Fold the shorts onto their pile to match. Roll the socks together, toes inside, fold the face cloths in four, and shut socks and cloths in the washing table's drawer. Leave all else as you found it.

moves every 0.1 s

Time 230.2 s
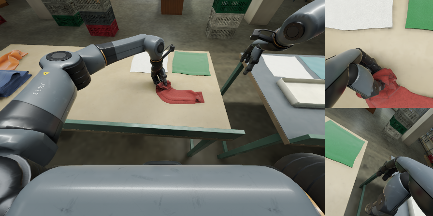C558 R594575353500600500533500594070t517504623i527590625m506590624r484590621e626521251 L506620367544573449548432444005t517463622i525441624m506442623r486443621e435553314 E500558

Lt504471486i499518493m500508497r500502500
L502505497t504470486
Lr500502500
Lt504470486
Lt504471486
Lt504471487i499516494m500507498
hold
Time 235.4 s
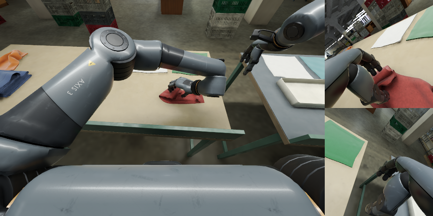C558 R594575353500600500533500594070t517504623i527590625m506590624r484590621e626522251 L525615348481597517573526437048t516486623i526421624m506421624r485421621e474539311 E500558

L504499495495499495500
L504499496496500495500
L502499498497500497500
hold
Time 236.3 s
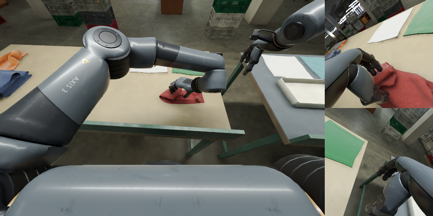C558 R594575353500600500533500594070t517504623i527590625m506590624r484590621e625522250 L527613346489599509575515436048t516486623i526421624m506421624r485421621e470538312 E500558

L492478506492500490500t500510500i501489500m500489500r499489500
L490487508491500489500
L488492510490500488500
L486494511489500487500
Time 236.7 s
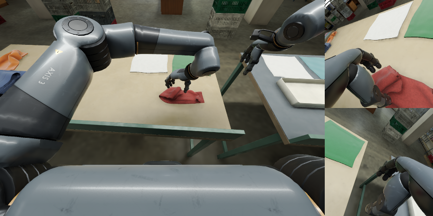C558 R594575353500600500533500594070t517504623i527590625m506590624r484590621e626522251 L524606349505600496576494435068t516495624i527411624m506410624r484410621e457535315 E500558

L483495512489500487500
L481496513489500488500
L480497513490500488500
L480499514490500489500
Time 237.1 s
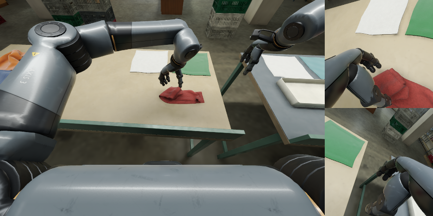C558 R594575353500600500533500594070t517504623i527590625m506590624r484590621e626522251 L518604354521596482573472438069t516496624i527410624m506410624r484410621e442538315 E500558

L480500514491500490500
L481500512492500491500
L488500507495500494500
hold
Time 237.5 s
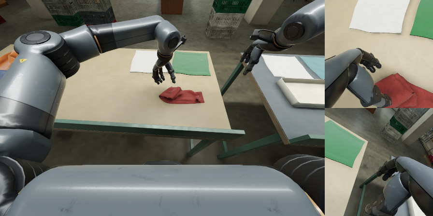C558 R594575353500600500533500594070t517504623i527590625m506590624r484590621e626522250 L510604359536588469567453443069t516496624i527410624m506410624r484410621e433541314 E500558

hold
hold
hold
L501510498501501501500t500496500i500504500m500503500r500502500
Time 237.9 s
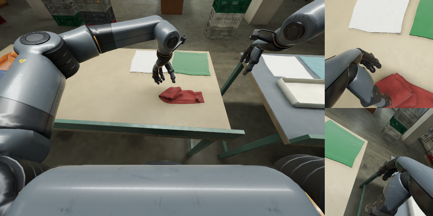C558 R594575353500600500533500594070t517504623i527590625m506590624r484590621e625522251 L510604359536588469567453443069t516496624i527410624m506410624r484410621e432541314 E500558

L502519495501502502500t500494500i499506500m500505500r500504500
L503522494501503502500m500505500r500504500
L504522494502503501500m500501500r500505500
L503523494501503501500t501490500i500506500m500503500
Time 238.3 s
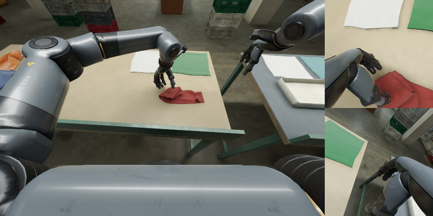C558 R594575353500600500533500594070t517504623i527590625m506590624r484590621e625522250 L511613357532590470566456439058t516491624i527416624m506415624r484414621e434545314 E500558

L502520495501503501500t500498500i500502500m500501500
L501512497t500501500i500499500m500502500
hold
Lt500503500
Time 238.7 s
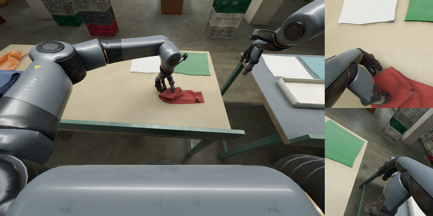C558 R594575353500600500533500594070t517504623i527590625m506590624r484590621e626522251 L512619355531590470565457437055t517489624i527417624m506416624r484416621e434547314 E500558

L500500500
Lt500499500i500502500m500502500r500502500
Lt500493500i499508500m500507500r501507500
L501501499499500499500t500488500i499512500m500512500r501512500
L502501498498500498500t500488500i499512500m500512500r501512500
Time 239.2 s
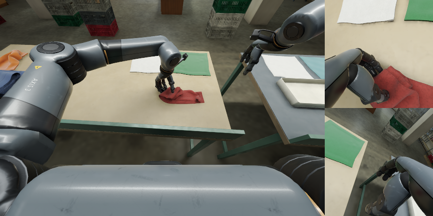C558 R594575353500600500533500594070t517504623i527590625m506590624r484590621e626522251 L512619355532590469564456437039t517482624i526426624m506425624r485425621e434547314 E500558

L502501498498500498500t500490500i499511500m500512500r501513500
L501501498498500498500t500490500i499511500m500512500r501513500
L501502498498500498500t500490500i499510500m500510500r501506500
L501502498t500491500i500505500m500505500r500506499
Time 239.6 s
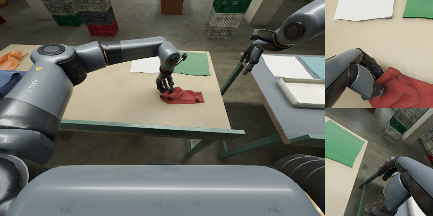C558 R594575353500600500533500594070t517504623i527590625m506590624r484590621e626522251 L513619354534588467563452439017t517472624i525437625m506438625r486438622e434548314 E500558

L502501498498500498500t500496500i500504500m500503500
L502501498497500497500t500497499r500505500
L501501499496500496500t502485495i499510497m500506498r501507500
L500501499496500495500t503476491i499514495m500508497
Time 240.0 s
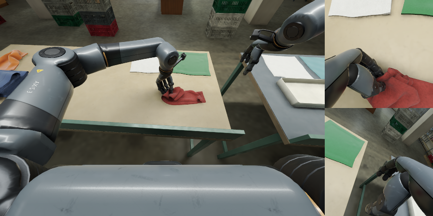C558 R594575353500600500533500594070t517504623i527590625m506590624r484590621e626522251 L514620353539584462560446441004t517463622i524443624m506442624r487444621e433550314 E500558

L501501499495500495500t502483494i499510496m500506498
L501501499495500495500t502488496i499508498r500502500
L501501499495500495500t501492497i499506498m500504499r500502500
L501501499495500495500t501495498i500505498m500503499
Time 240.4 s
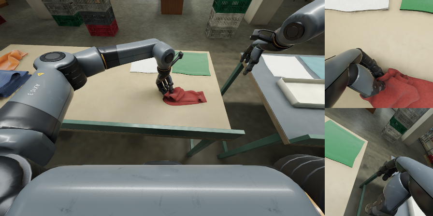C558 R594575353500600500533500594070t517504623i527590625m506590624r484590621e626522251 L514620353545578456556437446003t517463623i524443624m506443624r487447621e432553313 E500558

L501501498495500495500t501496499i500504499r500502500
Lt501497500i500502500m500502500
L500500500499500499500t500498500m500501500
Lt500498500
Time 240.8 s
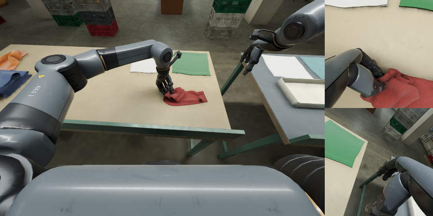C558 R594575353500600500533500594070t517504623i527590625m506590624r484590621e626522251 L515620352548575453553433448005t517465623i524443625m506443625r487449621e431555313 E500558

Lr500501500
Lt500498500
hold
Li500501500
Lm500502500r500501500
L496499500i500502500
L486499499502500501500
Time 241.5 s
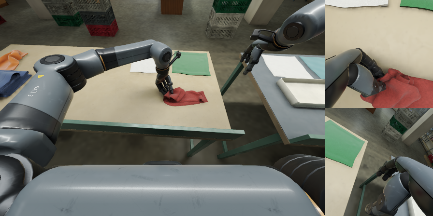C558 R594575353500600500533500594070t517504623i527590625m506590624r484590621e625522250 L513620352547575454554434448005t517466624i524443625m506444625r487450621e430555313 E500558

L476498499503499502500r500501500
L472498499503499503500m500502499
L471498499503499503500i500502499
L470498499503499504500
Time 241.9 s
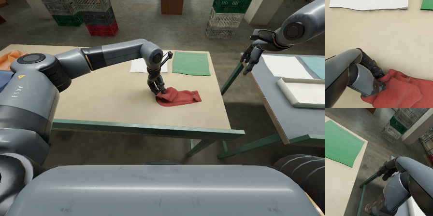C558 R594575353500600500533500594070t517504623i527590625m506590624r484590621e626522251 L501619352545579458557439445005t516466624i524444625m506445625r487451621e421552310 E500558

L469498498502499504500
L467498498503499504500
L466499498503499503500
L465499498502499502500
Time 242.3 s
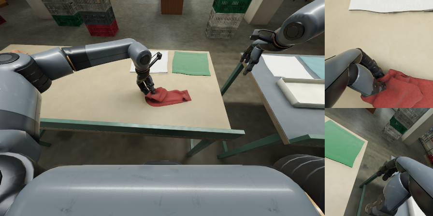C558 R594575353500600500533500594070t517504623i527590625m506590624r484590621e626522251 L486619351542583463561444444005t516466624i524444625m506445625r487451621e411549305 E500558

L465500497501499502500
L464500497501498502500
L463500497501498502500
L462499496501499502500
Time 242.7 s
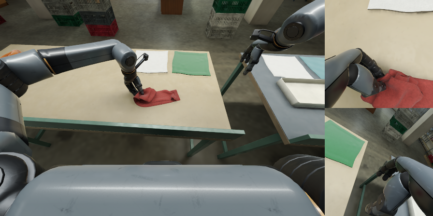C558 R594575353500600500533500594070t517504623i527590625m506590624r484590621e626522250 L470619350540585466564447444005t516466624i524444625m506445625r487451621e400546297 E500558

L462499496501499502500
L462499497501499502500
L462500499501499502500
L462500500
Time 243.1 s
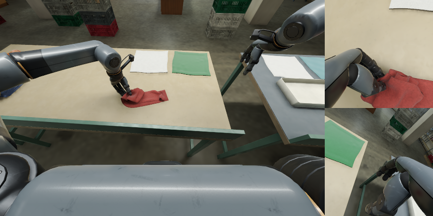C558 R594575353500600500533500594070t517504623i527590625m506590624r484590621e626522251 L453619349539586468566450444005t516466624i524444625m506445625r487451621e392544289 E500558

L461500502501500501500
L461500504501501501500
L461499505501503501500
L462499505501503501500
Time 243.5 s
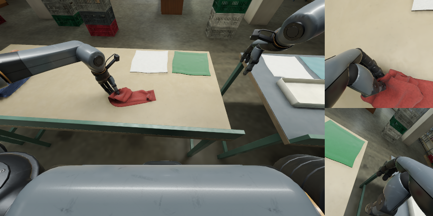C558 R594575353500600500533500594070t517504623i527590625m506590624r484590621e626522251 L436619351537587468565451442005t516466624i524444625m506445625r487451621e386542281 E500558

L463500506501503501500
L463499506500503501500
L464500507500503501500
L466500508501503501500
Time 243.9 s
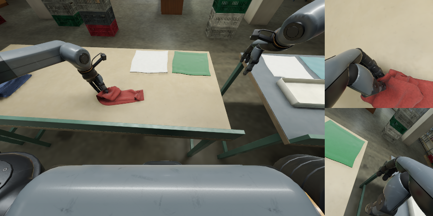C558 R594575353500600500533500594070t517504623i527590625m506590624r484590621e626522251 L420619354534588467563452439005t516466624i524444625m506445625r487451621e384541276 E500558

L469500509501503501500
L469500511500504501500
L471500514500505500500
L473500517500504500500
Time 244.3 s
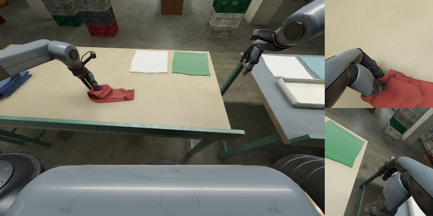C558 R594575353500600500533500594070t517504623i527590625m506590624r484590621e626522251 L407619359532588465559453435005t517466624i524444625m506445625r487451621e383542275 E500558

L475501518500504501500
L476501519500504501500
L478500520501504500500
L479500520501503500500
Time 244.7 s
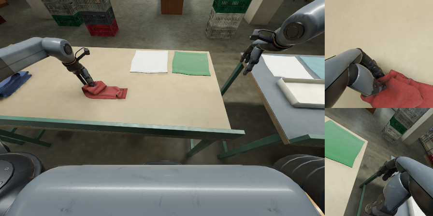C558 R594575353500600500533500594070t517504623i527590625m506590624r484590621e626522250 L396619368529588463555453431005t517466624i524444625m506445625r487451621e386545281 E500558

L483501516501503500500
L492500509
L498500502500500501500
hold
